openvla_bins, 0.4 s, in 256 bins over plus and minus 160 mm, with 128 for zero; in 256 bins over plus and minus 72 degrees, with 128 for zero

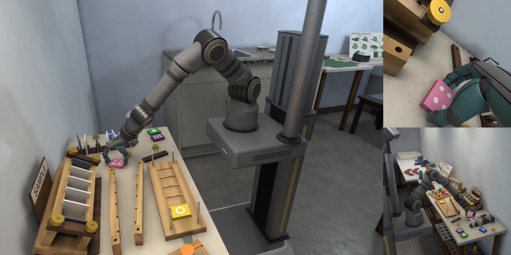R -274 127 922, -1 90 44, -99 -6 9, 47, tips 13 9 105, 20 68 105, 5 69 105. Base. Camera 540, 1 -90 -44

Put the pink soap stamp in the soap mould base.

129 118 122 128 128 128 101 129 128 128 128 128 128 128 128 128 128 128 128
